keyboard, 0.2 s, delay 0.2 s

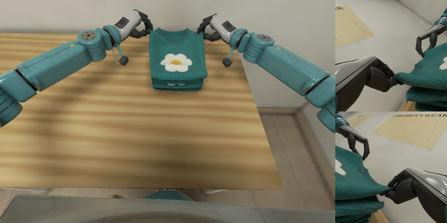R 133 361 566, -46 67 59, -41 -75 52, 0, tips 16 43 123, 22 56 125, 4 50 123. L -74 343 557, 48 65 59, -42 76 -50, 0, tips 17 -43 123, 21 -57 126, 5 -50 123. Base. Camera 1270, 0 86 51, 100 0 0

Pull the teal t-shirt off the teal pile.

R> d1 r12 s6 i1 j1 thumb 0 1 0 middle 0 -1 -1 L> d1 r7 s3
